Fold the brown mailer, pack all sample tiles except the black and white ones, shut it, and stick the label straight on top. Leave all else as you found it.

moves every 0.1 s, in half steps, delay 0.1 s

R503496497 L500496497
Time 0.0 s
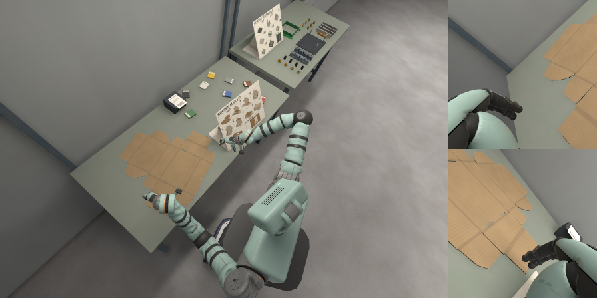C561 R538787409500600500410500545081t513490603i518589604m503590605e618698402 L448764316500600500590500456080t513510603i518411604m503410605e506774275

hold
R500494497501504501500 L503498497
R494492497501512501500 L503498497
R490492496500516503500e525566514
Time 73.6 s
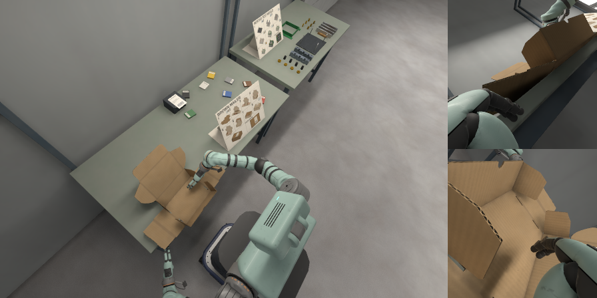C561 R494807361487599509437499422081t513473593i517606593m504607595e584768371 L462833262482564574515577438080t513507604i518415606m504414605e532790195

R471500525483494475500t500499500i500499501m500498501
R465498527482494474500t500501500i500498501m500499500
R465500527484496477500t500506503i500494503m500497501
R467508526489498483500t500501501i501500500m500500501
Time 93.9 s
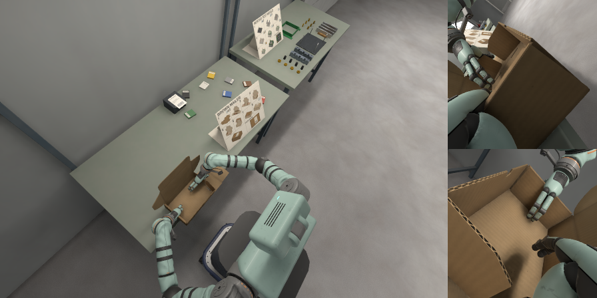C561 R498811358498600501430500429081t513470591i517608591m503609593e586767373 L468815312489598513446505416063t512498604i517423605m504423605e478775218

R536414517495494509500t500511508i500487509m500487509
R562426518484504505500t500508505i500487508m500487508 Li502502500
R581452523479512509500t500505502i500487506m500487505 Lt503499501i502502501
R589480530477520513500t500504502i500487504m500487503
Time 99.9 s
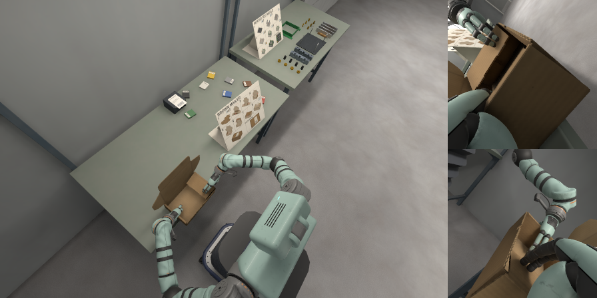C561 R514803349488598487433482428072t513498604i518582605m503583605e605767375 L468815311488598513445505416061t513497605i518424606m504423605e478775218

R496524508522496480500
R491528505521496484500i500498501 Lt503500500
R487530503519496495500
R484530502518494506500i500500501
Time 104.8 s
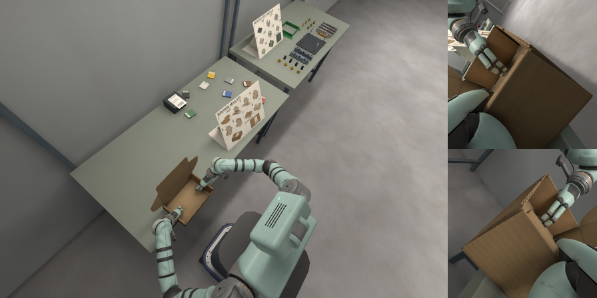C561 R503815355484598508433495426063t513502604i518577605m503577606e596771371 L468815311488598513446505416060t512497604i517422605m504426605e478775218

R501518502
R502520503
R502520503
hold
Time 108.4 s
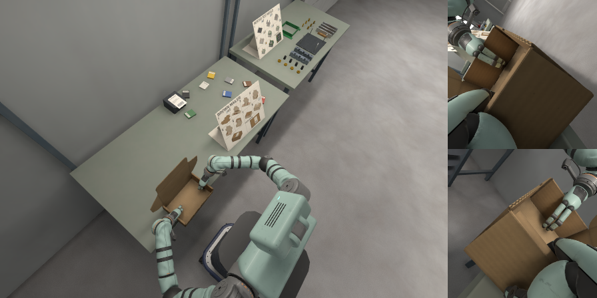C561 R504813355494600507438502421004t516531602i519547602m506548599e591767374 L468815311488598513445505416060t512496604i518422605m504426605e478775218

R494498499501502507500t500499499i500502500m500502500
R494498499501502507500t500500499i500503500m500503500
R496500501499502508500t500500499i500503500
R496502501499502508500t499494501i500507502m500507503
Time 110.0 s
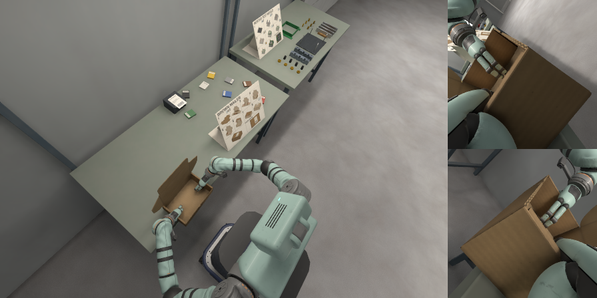C561 R502815356484598507436495423062t512502604i518576605m504577605e593771370 L468815311488598513446504416060t511497604i517421605m504426605e478775218

R498504504i500501500 L497494502
R495488506502500503500t501500501 L491478505503500500500
R483480514509500511500 L477472513510498513500
R472478519515500516500 L468480515514496525500t500502500i500502500m500497500
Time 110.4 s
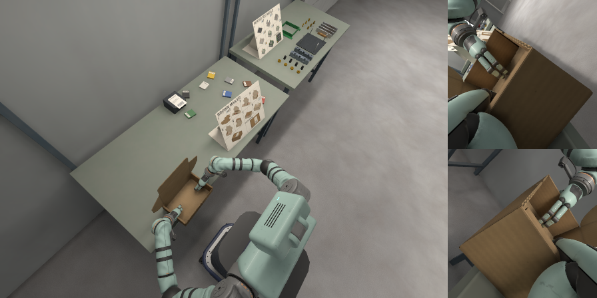C561 R500814357482598508436495423063t512502605i518577605m504577605e593771371 L466813312486598515446505416059t513496605i518422605m504426605e477774218

R468482520519500521500 L465488514515494529500
R480490513514500515500t500500499 L476494508510496520500m500498500
hold
L500498500
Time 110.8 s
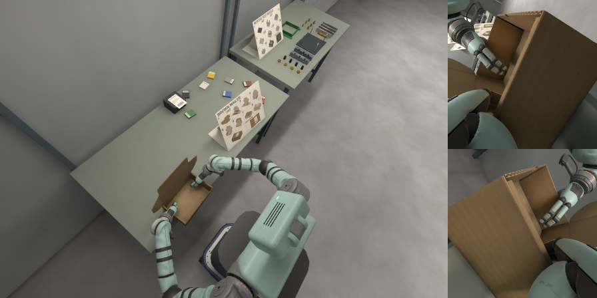C561 R494811361472594518437496423063t513502605i518577605m504577605e592771370 L459811315470593522448504415061t513497605i518424605m504423605e478775217

R500498500 L500498500
R484496512505500506500 L484498512504500505500
R461494528514500515500 L459498529507500512500
R455496533513502513500 L450498536506500511500
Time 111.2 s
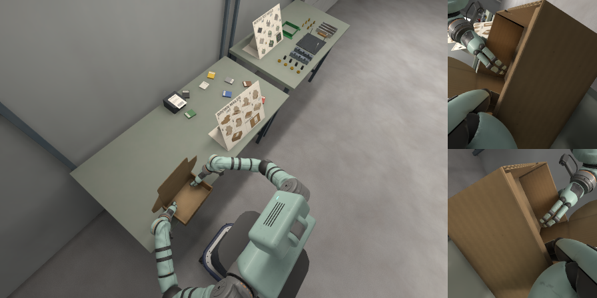C561 R491811363468593521437496423063t513502604i518577605m504577605e589771370 L456811317468592524448504415061t513497605i518424605m504423605e478774220

R459496532506504508500 L456498534504502505500
R465498530502506503500 L462496532501504502500
R467496526 L463496531501504502500
R473496524500504500500 L470496523501504502500
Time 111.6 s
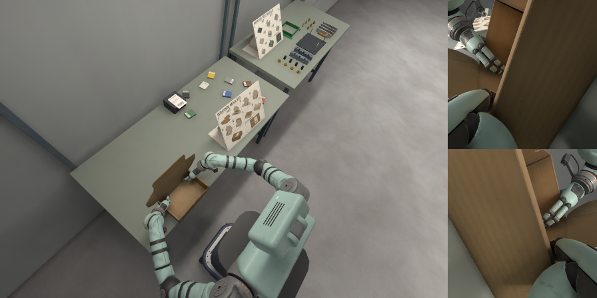C561 R482811371465590526435496424063t513502604i518577605m504577605e581769369 L446811325466590526445504416061t513498605i518424605m504423605e474771230

R481496518500504500500 L481496518
R491496507 L492496509
L498496501
hold
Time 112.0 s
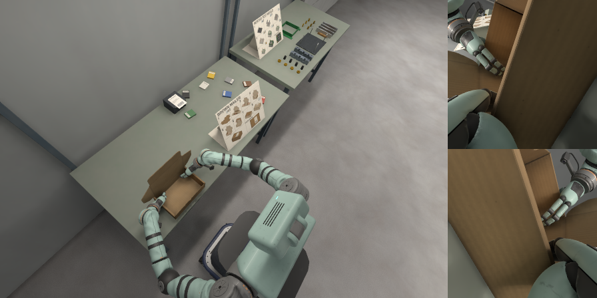C561 R478811374465590526434496425063t513502604i518577605m504577605e578768369 L442811329466590527444504417061t513498605i518424605m504423605e473769233

hold
hold
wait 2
R503496500 L502498496
L501498494
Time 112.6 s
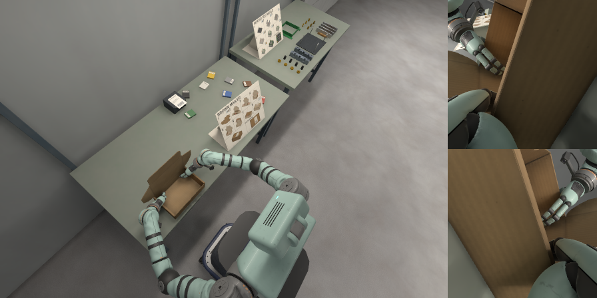C561 R478811374465590526434496425063t513502604i518577605m504577605e578768369 L442811329465590527444504417061t513498605i518424605m504423605e473770233

L502496496
hold
hold
R517484486t500499500i500501500m500501500 L517482486t500503500i500498500m500498500
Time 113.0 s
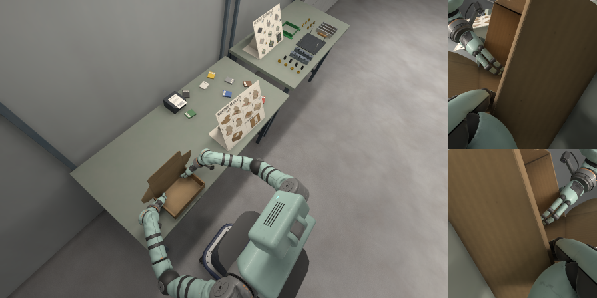C561 R478811374465590526434496425063t513502604i518577605m504577605e578768369 L442811328465590527444504417061t513498605i518424605m504423605e473770233

R534468476t500493500i500507500m500507500 L532464473t500508500i500492500m500492500
R537446476t500489499i500510499m500512500 L534442469t500513498i500487499m500487500
R531428481t500490499i500508500 L526424472t500516495i500484496m500484497
R528420484i500505499 L520416474t500516492i500484492m500485494e480478478
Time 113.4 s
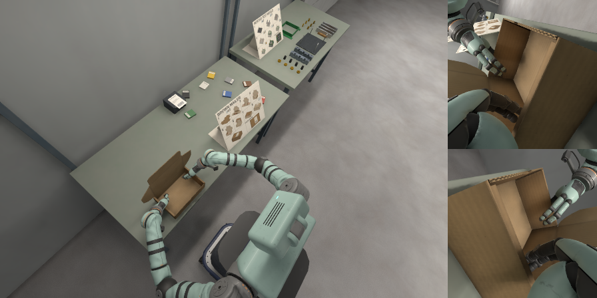C561 R485800370465590527433497425081t513492604i518586605m504587605e586767373 L448799322465589527444504417080t513510603i518411604m504411605e471768224

R529420488499502498500 L514416472498500497500t501514492i500487492m500487493e477474477
R539422492494512495500 L494424456495498494500t498509495m500491495
R551426494485520491500i500501500e530472525 L473432442495494491500t500504497m500495497
R565436492484522489500 L458440434494492489500
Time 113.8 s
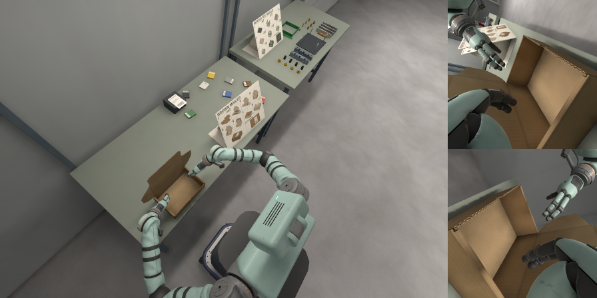C561 R494784368471592525427495432081t513490603i518589604m504589605e592760379 L447783313467591524447504416080t512523596i518398596m503398598e466761216

R575448492484524489500 L449448431493492488500
R579452494483526488500 L442450436493492488500
R580452496483524488500 L437450442492492486500
R580450496483524488500 L434448448492490486500
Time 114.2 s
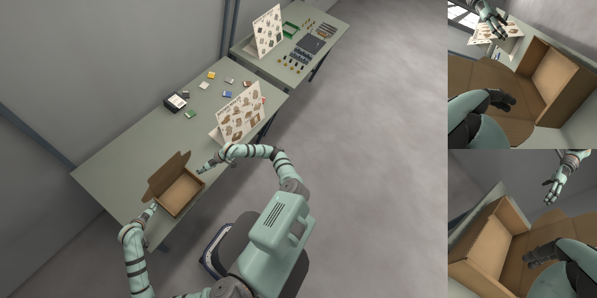C561 R511773366482597519415495447081t513490603i518589604m504589605e606752385 L434772299475595518452504412080t512523596i518398596m503397597e461749208

R572450495484524489500 L430446453492490486500
R543468497489514493500 L427446458491490485500
R514488499 L426446464491488485500
L423446469491486485500
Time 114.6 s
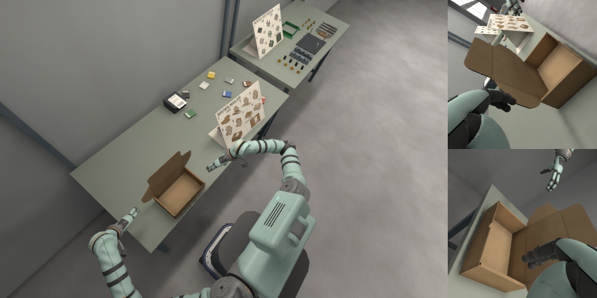C561 R521766365489599513410495457081t513490603i518589604m504589605e614744387 L418761289486599510460503408080t512523596i518398596m503397597e456737210

L419448471491486485500
L420452476488486484500
L424456481488488484500
L454472490493492491500
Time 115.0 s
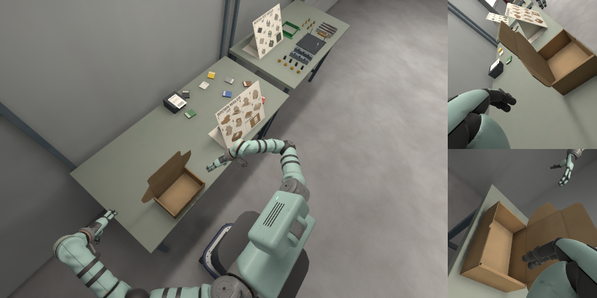C561 R521766365489599513410496457081t513490603i518589604m504589605e614744387 L400751283500600502469501405080t512523596i518398596m503397597e452723226

hold
L502496499
hold
hold
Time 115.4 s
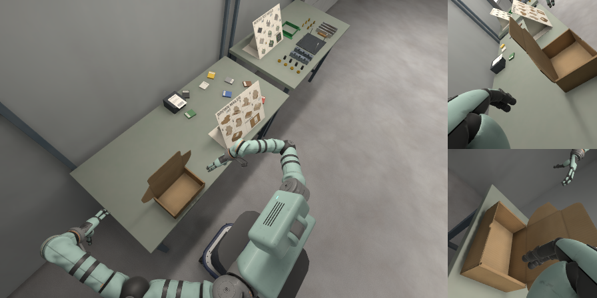C561 R521766365489599513410496457081t513490603i518589604m504589605e614744387 L398750283500600500471500404080t512523596i518398596m503397597e451720229

hold
hold
L506498501
hold
hold
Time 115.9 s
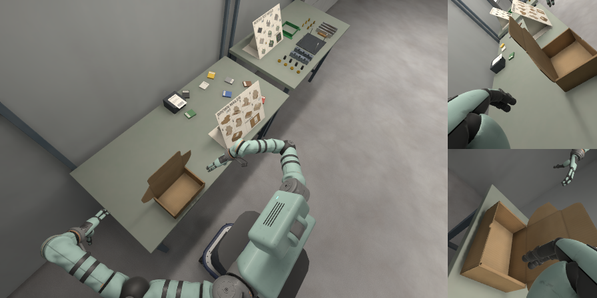C561 R521767366489599513410496457081t513490603i518589604m504589605e614744387 L398750283500600500471500404080t512523596i518398596m503397597e451721228

L503496498
B502497498
B505492495
B509485491
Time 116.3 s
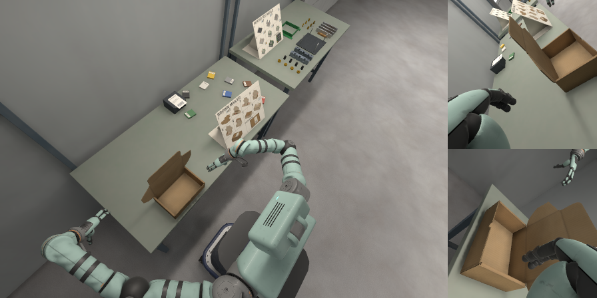C561 R521766367489599513409496458081t513490603i518589604m504589605e615744389 L398750285500600501470501405080t512523596i518398596m503397597e451720231

B514479486
B518473483
R504500505 B521467479
B523462476
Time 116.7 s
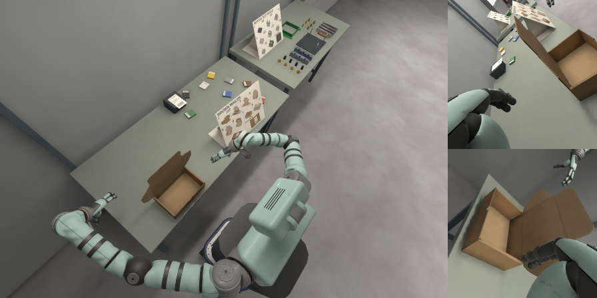C561 R528767384490599513407496463081t513490603i518589604m504589605e623744400 L401750309500600500465500406080t512523596i518398596m503397597e451720252

B526457473
B529453470
B532449468
B533445466
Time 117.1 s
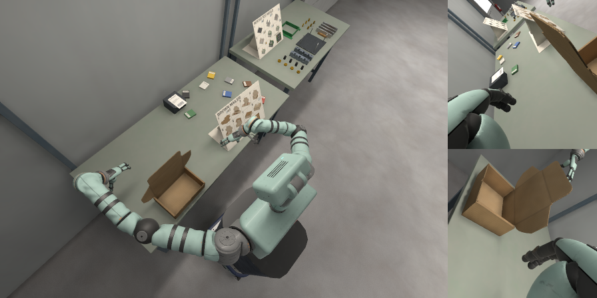C561 R543766412491599515404496471081t513490603i518589604m504589605e639744420 L410750349500600500457500410080t512523596i518398596m503397597e454720287

B534443464
B536442463
B536441463
B536441463
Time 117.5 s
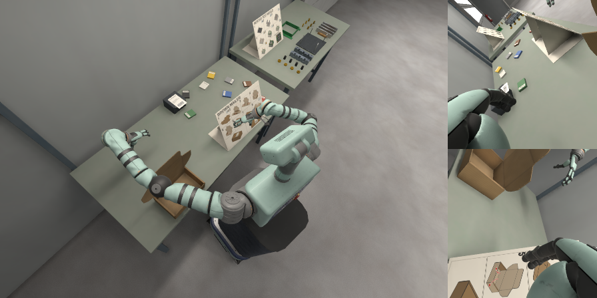C561 R565767445493599515402496482081t513490603i518589604m504589605e660744442 L425750398500600500447500415080t512523596i518398596m503397597e462721331

B536441463
B535442464
B534444465
B532447466
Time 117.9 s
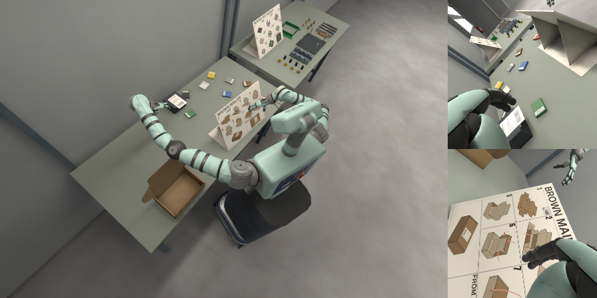C561 R590767475495599516400495494081t513490603i518589604m504589605e684744461 L446750444500600500437500422080t512523596i518398596m503397597e475721373

B530450469
B528454471
B526459474
B523464477
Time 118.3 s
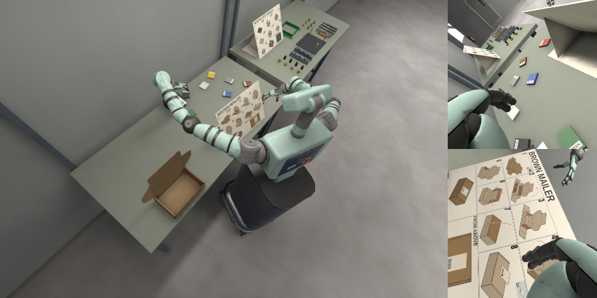C561 R613767497496599516400495503081t513490603i518589604m504589605e705744474 L466750479500600500431500428080t512523596i518398596m503397597e488721406

B519469480
B516475484
B512481488
B508487492
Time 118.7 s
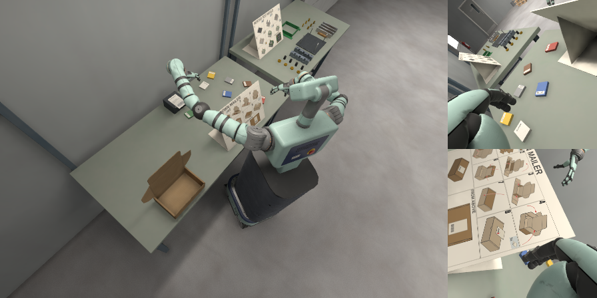C561 R626767509497599516400495508081t513490603i518589604m504589605e718744481 L479750498500600500427500432080t512523596i518398596m503397597e497721424

B504494496
hold
hold
hold
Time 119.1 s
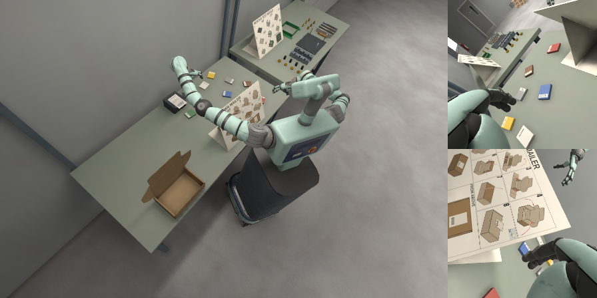C561 R628766510497599517400496509081t513490603i518589604m504589605e719744482 L480750500500600500427500432080t512523596i518398596m503397597e499721426

hold
hold
hold
hold
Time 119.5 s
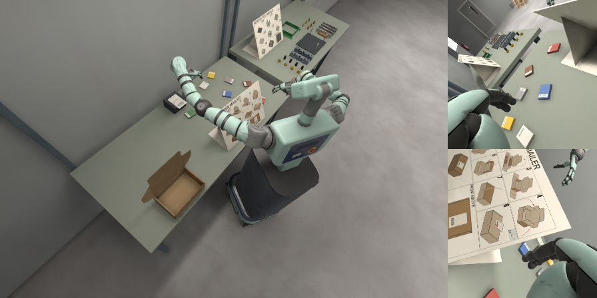C561 R628767510497599516400495509081t513490603i518589604m504589605e719744482 L481750501500600500427500432080t512523596i518398596m503397597e499721426

hold
R499498497 L501498496
R501510498e506490507 L503510499e503516508
R502526501e512484513 L503528499e498540510
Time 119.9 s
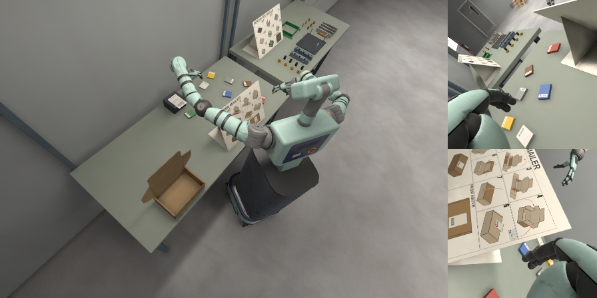C561 R628768510497599517400496509081t513490603i518589604m504589605e720743482 L480751500500600500427500432080t512523596i518398596m503397597e499722427

R502540501498500499500e511494515 L502542501498500499500e495556507
R500550500e509508514 L500550500e491562505
R500546500e506516511 L499546497e488562502
R501534498e506516511 L501536496e487554499
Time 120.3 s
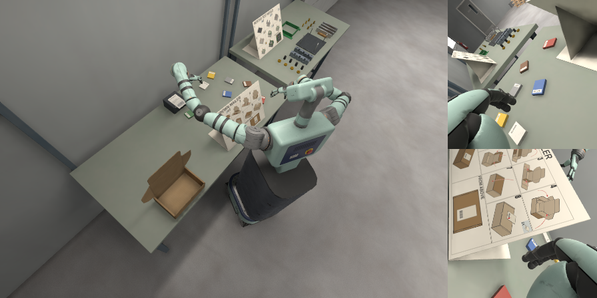C561 R628779510498599516400496509081t513490603i518589604m504589605e722744485 L480763501500600499427500432080t512523596i518398596m503397597e497736427

R501532496e504518512 L501534496e487550499
R501536496e504520512 L501534496e487550501
R501536496e504520512 L503532497e487550501
R501530498e504516512 L501528496e486546499
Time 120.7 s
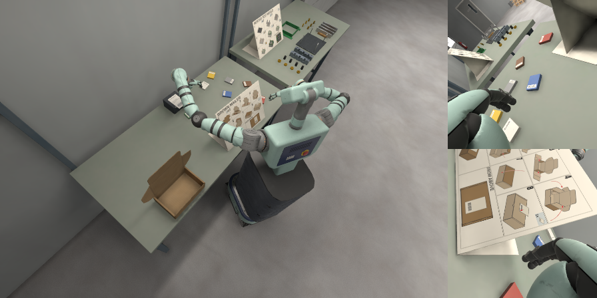C561 R628788510498599516400496509081t513490603i518589604m504589605e723748487 L480771501500600499427499432080t512523596i518398596m503397597e493747425

R501518498502500501500e504510512 L501518496e484540498
R501504496e503496508 L502502494502500501500
R501496496
hold
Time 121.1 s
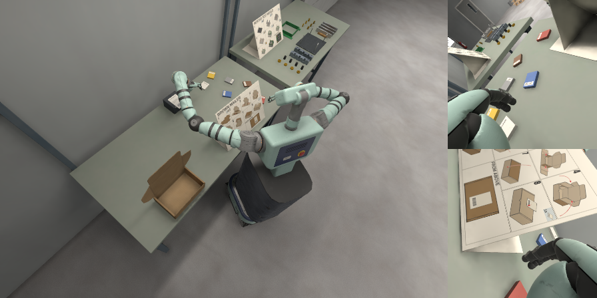C561 R628790510497599517400496509081t513490603i518589604m504589605e724747489 L480773501500600500427500432080t512523596i518398596m503397597e490752424

hold
L503500499
R499498504499502502500 L500502500
R489492528497514501500t500495497i500505497m500506497 L493526486
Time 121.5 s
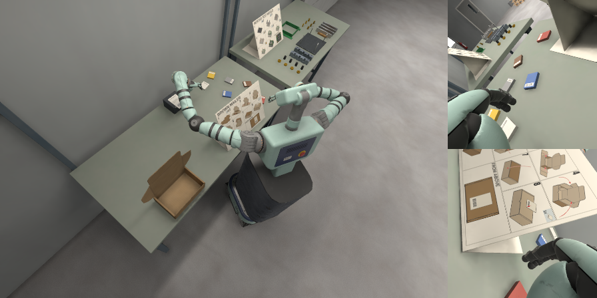C561 R628790510497599516401495509081t513490603i518589604m504589605e724748489 L480773500500600500426500432080t512523596i518398596m503397597e490752424

R479488558497528501500t500494497i500506497 L487554473
R470496574497534503500 L482568469
R468508580497536503500 L482572469
R467514582497538503500m500501500 L487572473500498500500
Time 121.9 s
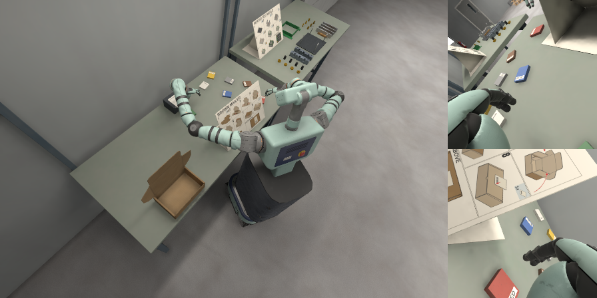C561 R622790526499599513406495533081t512484600i518591603m504594602e715753496 L477788494500600500427500432080t512523596i518398596m503397597e489760417

R466514579497538503500 L490568477
R465510576497536503500 L493542484
R461506575497536503500 L499512493
R458502572499538502500
